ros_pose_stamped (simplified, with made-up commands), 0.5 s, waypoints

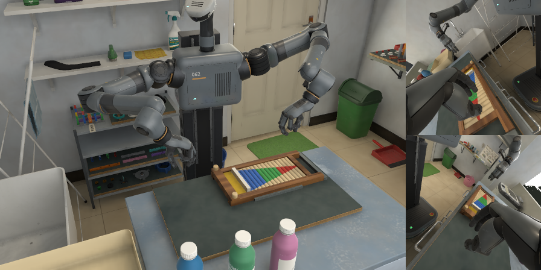R 471 -202 1032, 1 0 -100, -14 99 0, 29, tips 17 24 123, 26 70 125, 6 70 125, -13 40 66. L 390 250 1050, 0 -1 -100, -13 99 -1, 29, tips 17 -24 123, 26 -70 125, 6 -69 125, -13 -40 67. Base. Camera 1466 -336 1748, -84 18 -52, 23 97 -2
right_pose: {position: {x: 0.4714, y: -0.2021, z: 1.0315}, orientation: {x: -0.072, y: 0.997, z: -0.001, w: 0.003}}
right_gripper: {position: 0.0294}
right_thumb: {thumb_x: 0.0166, thumb_y: 0.0239, thumb_z: 0.1235}
right_index: {index_x: 0.0256, index_y: 0.0697, index_z: 0.1246}
right_middle: {middle_x: 0.0056, middle_y: 0.0700, middle_z: 0.1247}
right_ring: {ring_x: -0.0131, ring_y: 0.0402, ring_z: 0.0662}
left_pose: {position: {x: 0.3899, y: 0.2502, z: 1.0501}, orientation: {x: -0.067, y: 0.998, z: -0.004, w: 0.000}}
left_gripper: {position: 0.0290}
left_thumb: {thumb_x: 0.0167, thumb_y: -0.0240, thumb_z: 0.1234}
left_index: {index_x: 0.0256, index_y: -0.0697, index_z: 0.1249}
left_middle: {middle_x: 0.0056, middle_y: -0.0694, middle_z: 0.1247}
left_ring: {ring_x: -0.0131, ring_y: -0.0400, ring_z: 0.0665}
base: {forward: 0.0000, left: 0.0000, turn_left: 0.000}

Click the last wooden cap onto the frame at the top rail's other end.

finished: true
